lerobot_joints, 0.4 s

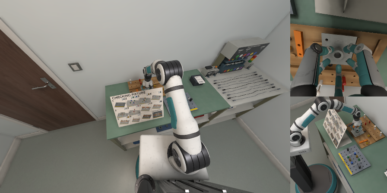R joints -15 53 79 0 48 -42, 671 166 74, 0 0 -100, 54 84 0, 51, tips 0 -34 147, 33 -11 146, 20 27 147, -20 27 147, -32 -10 146. Torso joints 774. Base. Camera 17 189 860, 59 0 -81, 0 -100 0
{"j1.pos": -15.0, "j2.pos": 53.2, "j3.pos": 79.1, "j4.pos": 0.1, "j5.pos": 47.8, "j6.pos": -42.1, "grip.pos": 32, "thumb_x.pos": 0.0, "thumb_y.pos": -33.6, "thumb_z.pos": 146.6, "index_x.pos": 32.5, "index_y.pos": -10.5, "index_z.pos": 146.2, "middle_x.pos": 19.7, "middle_y.pos": 27.2, "middle_z.pos": 146.6, "ring_x.pos": -19.5, "ring_y.pos": 26.9, "ring_z.pos": 146.8, "little_x.pos": -31.9, "little_y.pos": -10.2, "little_z.pos": 146.5, "t1.pos": 773.9, "forward.pos": 0.0, "left.pos": 0.0, "turn_left.pos": 0.0}

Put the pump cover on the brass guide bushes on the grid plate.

{"j1.pos": -14.8, "j2.pos": 54.6, "j3.pos": 78.5, "j4.pos": 0.3, "j5.pos": 46.9, "j6.pos": -42.3, "grip.pos": 32, "thumb_x.pos": 0.0, "thumb_y.pos": -33.7, "thumb_z.pos": 146.6, "index_x.pos": 32.6, "index_y.pos": -10.6, "index_z.pos": 146.2, "middle_x.pos": 20.0, "middle_y.pos": 26.9, "middle_z.pos": 146.6, "ring_x.pos": -19.7, "ring_y.pos": 27.2, "ring_z.pos": 146.9, "little_x.pos": -31.8, "little_y.pos": -10.4, "little_z.pos": 145.8, "t1.pos": 773.9, "forward.pos": 0.0, "left.pos": 0.0, "turn_left.pos": 0.0}
